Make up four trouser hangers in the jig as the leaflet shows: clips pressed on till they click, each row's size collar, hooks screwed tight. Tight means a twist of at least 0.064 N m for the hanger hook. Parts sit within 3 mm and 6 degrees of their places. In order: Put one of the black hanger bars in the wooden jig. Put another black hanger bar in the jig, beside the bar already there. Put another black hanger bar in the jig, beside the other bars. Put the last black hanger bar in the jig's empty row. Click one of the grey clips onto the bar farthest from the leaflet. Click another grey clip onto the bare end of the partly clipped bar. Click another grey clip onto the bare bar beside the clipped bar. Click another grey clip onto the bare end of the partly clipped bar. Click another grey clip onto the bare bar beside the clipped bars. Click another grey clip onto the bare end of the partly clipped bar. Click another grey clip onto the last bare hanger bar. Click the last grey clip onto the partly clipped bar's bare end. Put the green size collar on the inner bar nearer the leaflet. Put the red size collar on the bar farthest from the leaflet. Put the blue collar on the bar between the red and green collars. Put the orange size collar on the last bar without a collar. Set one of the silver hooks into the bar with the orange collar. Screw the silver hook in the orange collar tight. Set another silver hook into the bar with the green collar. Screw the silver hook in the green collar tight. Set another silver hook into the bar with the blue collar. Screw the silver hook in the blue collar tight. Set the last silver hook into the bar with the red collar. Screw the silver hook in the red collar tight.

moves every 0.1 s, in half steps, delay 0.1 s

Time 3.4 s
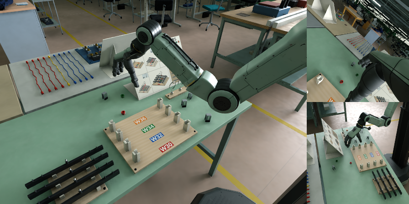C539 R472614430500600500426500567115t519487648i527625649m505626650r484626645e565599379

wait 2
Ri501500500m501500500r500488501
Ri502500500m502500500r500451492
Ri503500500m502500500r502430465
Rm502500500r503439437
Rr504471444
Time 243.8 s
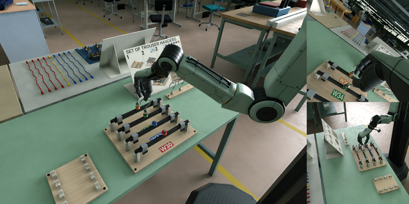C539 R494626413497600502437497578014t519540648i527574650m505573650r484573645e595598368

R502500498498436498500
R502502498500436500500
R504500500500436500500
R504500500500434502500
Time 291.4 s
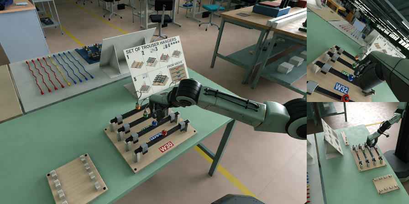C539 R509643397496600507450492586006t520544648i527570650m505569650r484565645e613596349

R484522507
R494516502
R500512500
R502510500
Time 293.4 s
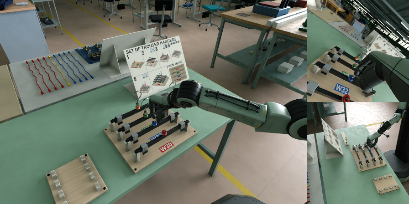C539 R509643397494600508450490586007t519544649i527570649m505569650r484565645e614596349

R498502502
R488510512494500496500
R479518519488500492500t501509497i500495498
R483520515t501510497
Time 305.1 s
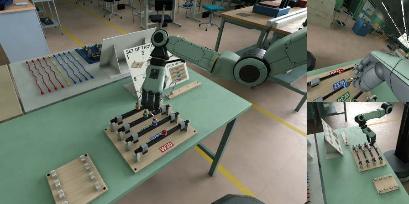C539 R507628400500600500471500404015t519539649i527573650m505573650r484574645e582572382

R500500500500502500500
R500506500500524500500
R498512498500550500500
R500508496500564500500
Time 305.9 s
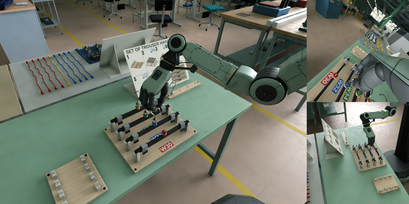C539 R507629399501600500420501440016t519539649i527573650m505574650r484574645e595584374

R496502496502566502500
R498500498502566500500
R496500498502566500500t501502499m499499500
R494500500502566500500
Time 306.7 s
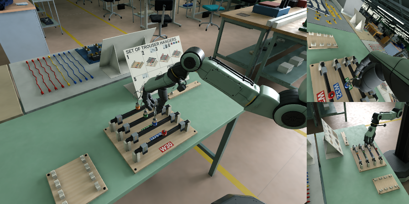C539 R505629399500600499410501543014t520540648i527573650m504573650r484574645e610594356

R496502502502562500500
R496502502502564498500
R496500502502566498500
R498500504502566498500t500500501
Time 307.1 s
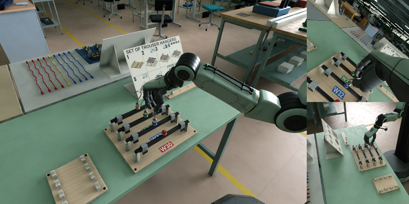C539 R504630399500600499436500577014t520540648i527573650m505572650r484574645e607594354

R498502504500566498500
R498500504500566498500
R498500502500566498500
R500500502500566498500m500500499
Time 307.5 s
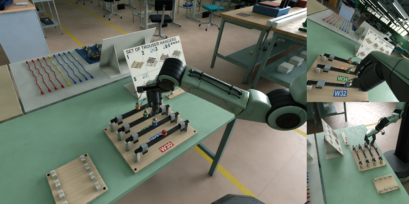C539 R504630400499600499488501599014t519539649i527573650m505572650r484574645e595589353

R500500504500568496500
R500500504500568496500
R500498504500566498500t500501499
R500496502500530498500
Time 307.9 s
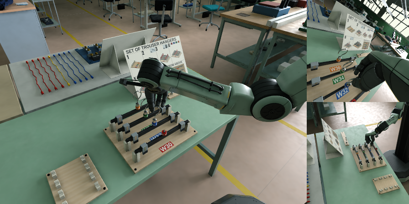C539 R504630401499600500539501592014t519540649i527573650m505573649r484574645e581580354

R500494498500476498500
R502490494500442498500m500500501
R502484494500434500500t500499500
R502484496500434500500
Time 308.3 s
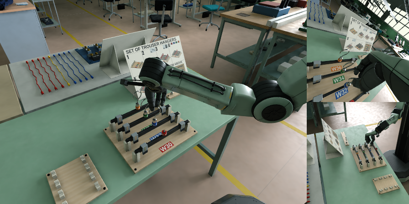C539 R504628401500600500513500599013t520540648i527573650m505573650r484574645e586584353

R500488498500432500500
R500494498500432500500
R502498496500434502500
R504500496500434502500
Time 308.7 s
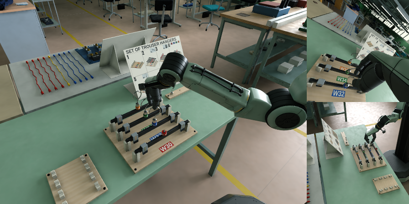C539 R504626400501600500457500590015t519539648i527573650m505573650r484574645e601592353

R504500498500434502500
R502500498498434500500
R502500498498434500500
R504502498498434502500
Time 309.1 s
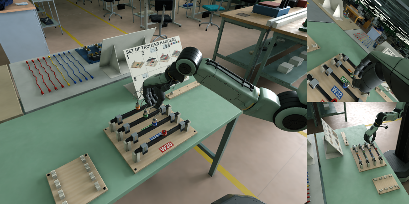C539 R505625399501600500422501562015t519539648i527573650m505573650r484574645e607593354

R504502498498436502500
R504500500498434500500
R504500500498434500500
R504500500498434500500
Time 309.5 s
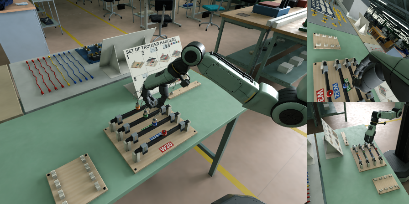C539 R506626399501600501401501516015t519539648i527573650m505573650r484574645e608593359

R504500502498434500500
R504500502498434500500
R504500502498434500500
R504500502498434498500
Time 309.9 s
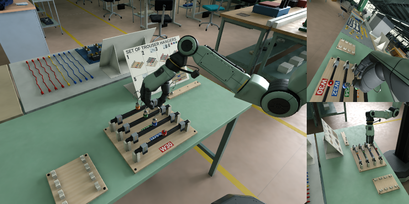C539 R506626399500600501406500466015t519539648i527573650m505573650r484574645e603590366

R504500502498434498500
R502500502498434498500
R502502504498434498500
R502506504498432498500
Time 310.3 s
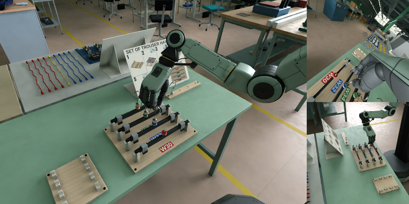C539 R507626399500600501435501424015t519539648i527573650m505573650r484574645e594583375

R502514504498434498500
R502512502500452500500
R500504500500480500500
hold
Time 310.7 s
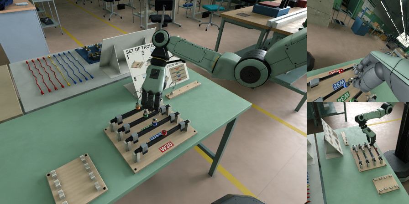C539 R507629400500600500471500404015t519539648i527573650m505573650r484574645e583573382

hold
R502500500500504500500
R500506500500528500500
R498512498500554500500
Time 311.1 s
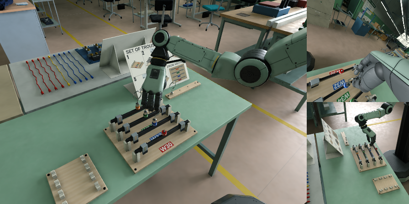C539 R507629400500600500463500407015t519539648i527573650m505573650r484574645e584574381

R500508496500566500500
R500500494500568500500
R498500496500566500500
R496502498500566500500t500501500m500499499
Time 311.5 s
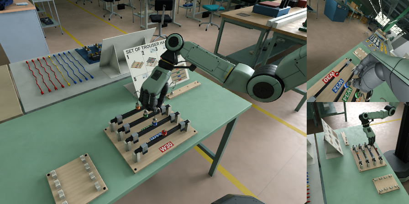C539 R507630399501600500426501432015t519539648i527573650m505573650r484574645e593583375

R496502498500566502500
R496500498502566502500
R496500498502566500500
R496500498500566500500
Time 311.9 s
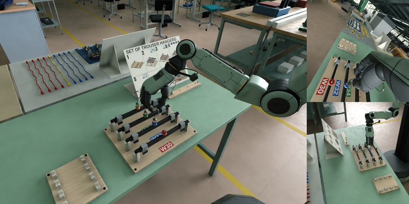C539 R506630399501600500403501477015t519539649i527573650m505573650r484574645e603590366

R496500498500566500500
R496500500502564500500
R496502502502562500500m499499500
R496502502502562500500
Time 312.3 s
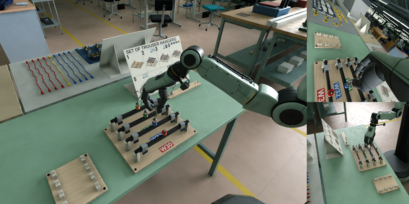C539 R505630399501600499404501527015t519539649i527573650m505573650r484574645e609594359

R496500502502564500500
R498500500502564500500
R498502502502564498500
R496500504502566498500m501499499
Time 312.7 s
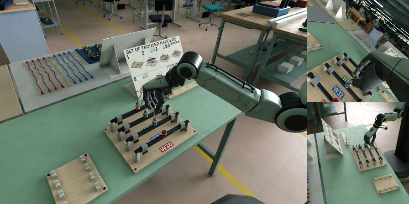C539 R505630399500600499432501574015t519539649i527573650m504573650r484574645e607594354

R496500504500566498500
R498500502500566498500
R498500504502566498500
R498500504502566498500
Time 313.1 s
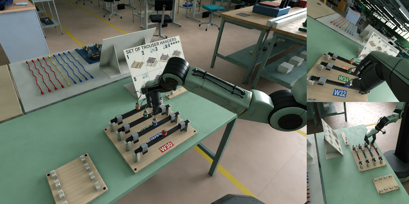C539 R504630400499600499477500597014t519539649i527573650m505573649r484574645e598590353

R500500502500566498500
R500500502500566498500
R500500504500566498500m500500501
R500498504498564498500
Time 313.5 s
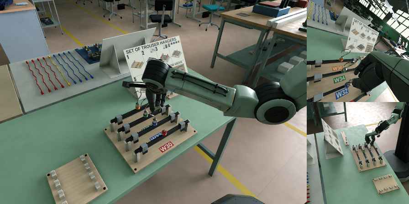C539 R504630401499600500522500598014t519539649i527573650m505573649r484574645e588585353

R500496500498526498500t501501500
R500494498500472498500
R502490496500440500500
R502484494500432500500t499500500
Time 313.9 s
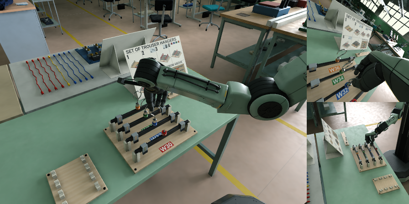C539 R504629401500600500519500598014t520540649i527573650m505573650r484574645e586584353

R502484496500432500500t499499500
R500490498500434500500
R500494496500434500500
R502498496500434500500
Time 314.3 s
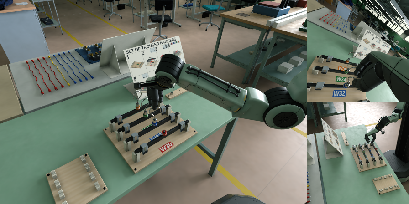C539 R504626400501600500474500597014t519539649i527573650m505573650r484574645e595589353

R504500496498434502500
R504500498498434502500
R502500498500434502500
R502502498500434502500
